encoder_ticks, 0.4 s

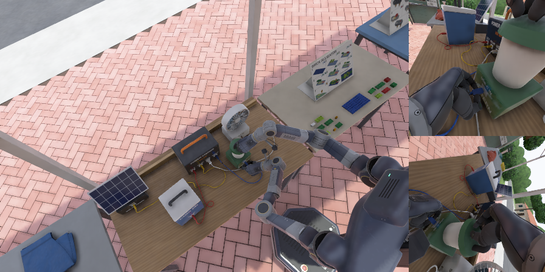R joints 9 76 -53 57 68 -68 -56, 662 14 211, 45 -5 -89, 10 100 -1, 1, tips 16 35 124, 16 58 126, 7 43 74, -10 40 66, -21 39 60. L joints -3 60 -86 60 8 -92 161, 624 20 33, 66 -14 -73, -23 -97 -1, 1, tips 15 -34 106, 19 -56 109, 6 -45 63, -11 -43 56, -22 -41 51. Torso joints 551. Base. Camera 308 483 1426, 42 -27 -87, -71 -69 -13
2149,2911,1442,2700,2825,1269,1406,1,16,35,124,16,58,126,7,43,74,-10,40,66,-21,39,60,2016,2734,1069,2735,2143,1005,3882,1,15,-34,106,19,-56,109,6,-45,63,-11,-43,56,-22,-41,51,551,0,0,2048

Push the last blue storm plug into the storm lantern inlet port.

2147,2905,1443,2690,2829,1275,1397,1,20,37,124,15,58,125,7,43,73,-10,40,66,-21,39,60,2008,2737,1074,2717,2145,1017,3877,0,20,-56,92,25,-30,90,7,-45,63,-11,-43,56,-22,-41,51,550,0,0,2048
